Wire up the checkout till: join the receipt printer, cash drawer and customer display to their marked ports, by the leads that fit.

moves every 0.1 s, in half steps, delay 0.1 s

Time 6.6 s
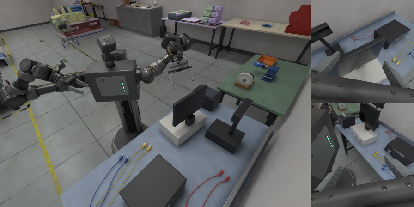C542 R389619414582558503523473406110e283620405 L532622422519565426403524496110e548598523

hold
R500496500 L500496500
R500484500e500484500 L500484500e500484500
R500470500e500470500 L500470500e500468500
R500456500e500456500 L500456500e500458500
R500446500e502450500 L500446502e496452501
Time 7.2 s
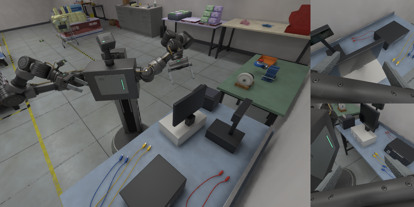C542 R389613414582558503523473406110e283614405 L532616422519565426403524496110e548592523

R500448502e502450500 L500446502e496452501
R500454502e502454500 L500454500e498454500
R500460500e500460500 L500460498e500458500
R500460498e500460500 L500460500e500460500
R500460500e500460500 L500462500e502462500
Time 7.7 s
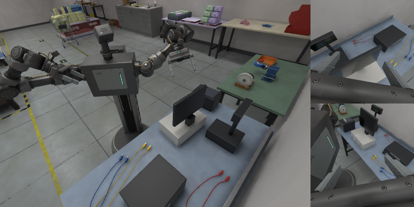C542 R389601414582558503523473406110e284602405 L532604422519565426403524496110e547580523

R500458500e500458500 L498460500e502460500
R500458500e500458500 L498458500e500458500
R500460500e500460500 L500458500e500458500
R498464500e498462500 L500464500e502462500
R500476500e496472501 L500476500e506470499
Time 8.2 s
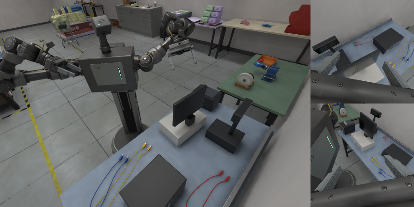C542 R389590414582558503523473406110e284591405 L532593422519565426403524496110e547570523

Le506486499
R500498500
hold
hold
hold
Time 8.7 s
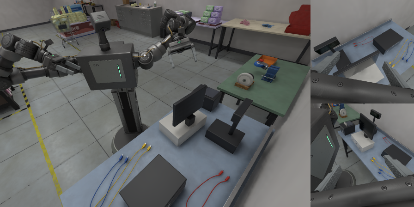C542 R389589414582558503523473406110e283590405 L532592422519565426403524496110e548568523

B499500501
B496500509
B489500523
L503498506 B482499539
R503498508 B475499552
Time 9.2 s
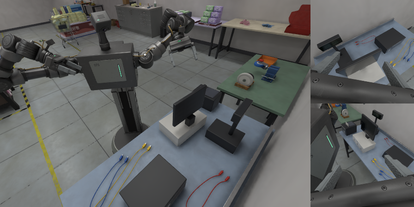C542 R393589416581558509528474408110e289590401 L536592432524565428403524490110e546568536

B471498562
R503498506 B467498570
L499498504 B465498573
B464498573
B466498572
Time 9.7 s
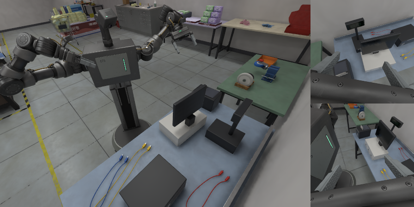C542 R412589435576558530553473419110e313589391 L545592490543565437410524464110e528568586

B470498564
L499500496 B474498554
B480499542
R497502494 L499500492 B487499526
B494500512
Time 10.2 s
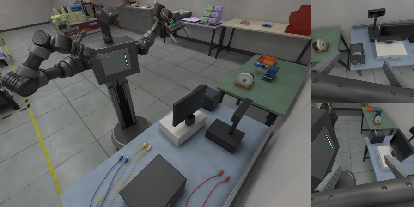C542 R420589447570558542565473429110e332589388 L542592523552565444417524450110e508568618

L501500492 B503500507
B513500512
R503500494 B523500522
B533501533
R507502495 L506502497 B542501542
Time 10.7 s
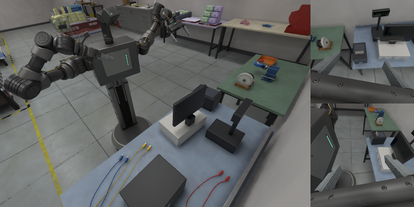C542 R429589441568558546569473432110e345590377 L546591524555565448420524445110e507568617

B550502548
B556502554
B562503560
B567504564
L504502501 B569504566
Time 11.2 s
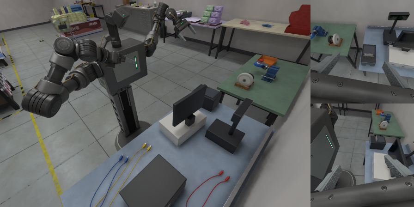C542 R464589424557558559581473448110e395590345 L562591529565565460433524430110e504568613

B570504566
B570504566
R499498504 B570504566
B566504563
B560504557
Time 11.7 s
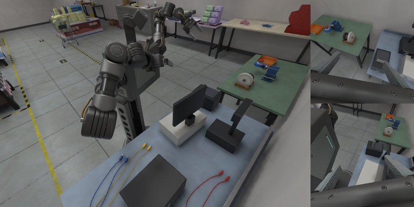C542 R514589413539558572592474471110e461590320 L581592540573565478453524415110e502568607

L498500502 B554503551
B547503543
B539502536
L496498501 B530502527
R494498501 B520501516
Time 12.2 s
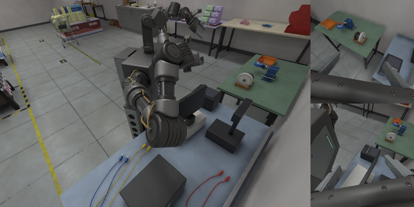C542 R540589413529558576595474484110e506590313 L589592548575565488465524409110e502568603

R492498499 L496498499 B510501508
hold
R492498501
hold
hold
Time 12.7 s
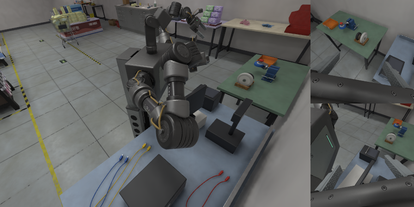C542 R541589413529558577595473485110e510590312 L590592548575565489466524409110e503568602

hold
hold
hold
hold
hold
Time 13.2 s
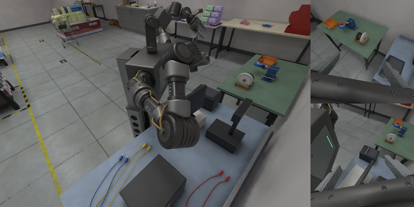C542 R542589413528558577595473485110e510590312 L590592548575565489467524409110e503568602

hold
L507506493494506503460e499508504 B500500500
L514512486488514504460e505520509
L529522476484520504460e535540521
L546534465480526505460e569558529
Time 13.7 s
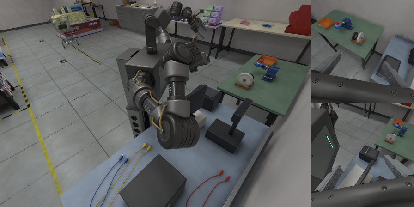C542 R542589413528558577595473485110e510590312 L593594545573565479459517411092e505572604

L560544455477528507460e591568530
L568548450477528507460e602572522
L569554446479528507460e603574514
L566554440478528505460
L555554432480530505466
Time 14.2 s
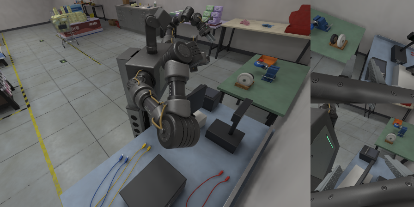C542 R542589413528558577595473485110e510590312 L610607532559562448436496423020e531590609

L544556423484532502500
L530558413490532499500
L517558407494532497500
L505554404495532497500
L494552402497532496500
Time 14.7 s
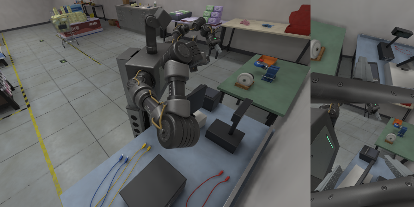C542 R542589413528558577595473485110e510590312 L617622509540557428417490445000e552604605

L486550403499530494500
L482550402501530494500
L479548404503528494500
L475546405505528491500
L471546405505528489500
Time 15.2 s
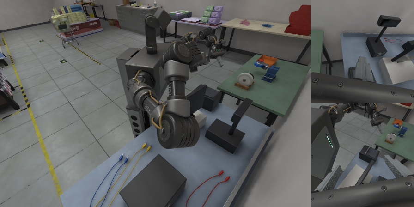C542 R542589413528558577595473485110e510590312 L612636481522556420404497472000e574620591

L469544405505528491500
L465544406507528491500
L465542406507528489500e563528416
L465544406507526489500e557522415
L465546408507526489500
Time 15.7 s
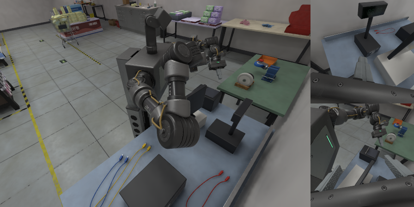C542 R542589413528558577595473485110e510589312 L604647459508559420400506494000e591630570

L463550408507528489500
L465552410507528489500
L466554414509526489500
L466556416507526491500
L466560418507526491500
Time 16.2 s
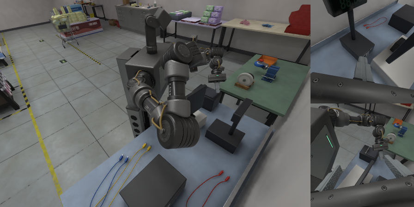C542 R542589413528558577595473485110e510589312 L595661435494564424403515520000e601640544

L469566422507526489500
L472572427507526489500
L475576435507526489500
L479576450507522491500
L485572466505518493500
